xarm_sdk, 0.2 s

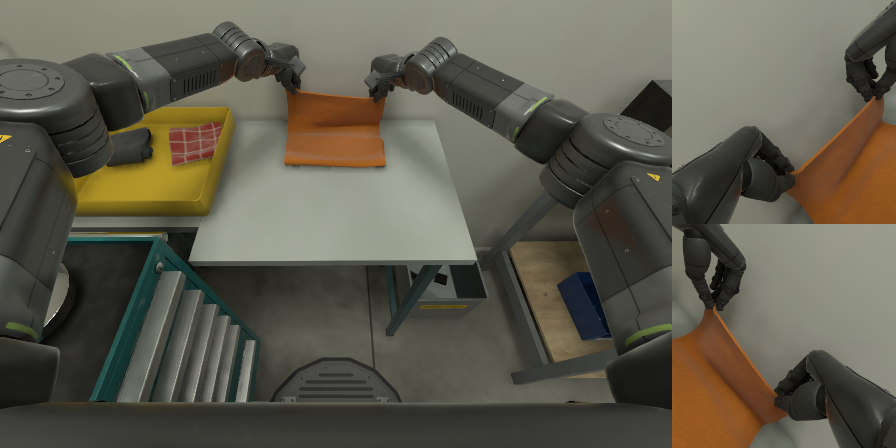R 739 -98 118, 32 12 -94, 88 33 34, 0, tips 14 42 125, 21 51 126, 4 50 125, -13 47 122, -28 49 109. L 750 102 137, 32 -12 -94, -88 32 -34, 0, tips 15 -37 125, 20 -50 126, 5 -47 125, -12 -47 122, -28 -49 109. Base. Head 0 55. Camera 75 0 533, 56 0 -83, 0 -100 0
right.set_servo_cartesian([738.6, -97.9, 118.1, 160.3, 0.0, 110.4])
right.set_gripper_position(0)
right.move_thumb(14.2, 41.5, 124.7)
right.move_index(21.0, 50.6, 125.7)
right.move_middle(3.6, 50.4, 125.2)
right.move_ring(-12.8, 47.2, 121.9)
right.move_little(-27.6, 49.1, 109.1)
left.set_servo_cartesian([749.9, 102.3, 136.8, -160.2, 0.0, -110.0])
left.set_gripper_position(0)
left.move_thumb(14.7, -36.6, 124.9)
left.move_index(20.1, -50.4, 125.6)
left.move_middle(4.5, -47.5, 124.9)
left.move_ring(-12.5, -47.2, 122.0)
left.move_little(-27.6, -49.0, 109.3)
base.move(0.0, 0.0, 0.0)
head.move(0.1, 55.0)

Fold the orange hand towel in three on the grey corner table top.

right.set_servo_cartesian([738.9, -98.2, 118.4, 160.2, 0.0, 110.4])
right.set_gripper_position(2)
right.move_thumb(17.3, 64.7, 114.9)
right.move_index(19.6, 36.3, 120.0)
right.move_middle(4.4, 44.2, 122.1)
right.move_ring(-12.8, 47.2, 122.0)
right.move_little(-27.0, 49.4, 109.0)
left.set_servo_cartesian([749.6, 102.5, 136.9, -160.2, 0.0, -110.0])
left.move_thumb(17.1, -60.9, 115.2)
left.move_index(19.3, -35.3, 119.6)
left.move_middle(4.8, -41.8, 121.8)
left.move_little(-27.5, -49.0, 109.3)
base.move(0.2, 0.0, 0.0)
